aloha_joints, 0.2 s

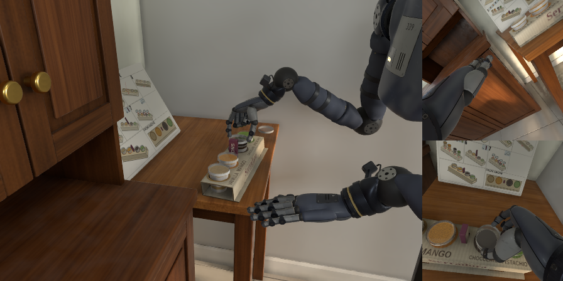R joints -2 13 -8 125 6 -79 46, 478 -187 886, 16 36 -92, 91 -41 0, 36, tips 15 12 124, 15 79 125, 7 45 62, -10 42 56, -22 41 51. L joints -22 56 -43 137 -35 -56 77, 320 199 828, 31 -3 -95, -95 11 -31, 31, tips 55 -104 74, 27 -144 97, 4 -155 100, -18 -145 97, -40 -123 85. Torso joints 739. Base. Camera 394 803 1302, 16 -90 -40, -99 -17 -1
[-0.383, 0.985, -0.742, 2.384, -0.619, -0.971, 1.348, 0.32, 0.055, -0.104, 0.074, 0.027, -0.144, 0.097, 0.004, -0.155, 0.100, -0.018, -0.145, 0.097, -0.040, -0.123, 0.085, -0.030, 0.231, -0.134, 2.189, 0.110, -1.383, 0.809, 0.37, 0.015, 0.012, 0.124, 0.015, 0.079, 0.125, 0.007, 0.045, 0.062, -0.010, 0.042, 0.056, -0.022, 0.041, 0.051, 0.739, 0.000, 0.000, 0.000]

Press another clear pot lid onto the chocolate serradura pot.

[-0.383, 0.985, -0.742, 2.384, -0.619, -0.971, 1.347, 0.33, 0.056, -0.104, 0.075, 0.027, -0.144, 0.097, 0.004, -0.156, 0.100, -0.018, -0.146, 0.097, -0.040, -0.122, 0.086, -0.036, 0.230, -0.135, 2.187, 0.107, -1.375, 0.810, 0.21, 0.017, 0.036, 0.120, 0.018, 0.056, 0.120, 0.007, 0.045, 0.062, -0.011, 0.042, 0.056, -0.021, 0.041, 0.052, 0.739, 0.000, 0.000, 0.000]
